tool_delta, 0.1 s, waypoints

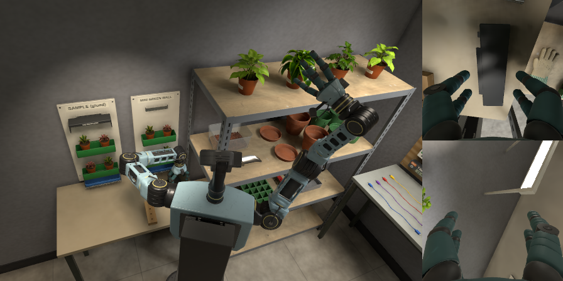R 322 362 776, -69 -33 65, -23 -75 -62, 112, tips 19 -66 131, 19 66 131, -19 66 131, -19 -66 131. L -56 1324 1135, 0 100 0, 85 0 53, 75, tips 19 46 131, 19 -46 131, -19 -46 131, -19 46 131. Base. Camera 1421, 7 66 75, 99 -11 0

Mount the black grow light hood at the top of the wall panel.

R500500501501501499500i500500500m500500500 L500499507500500500499t500500500i500500500m500500500r500500500 B500500499
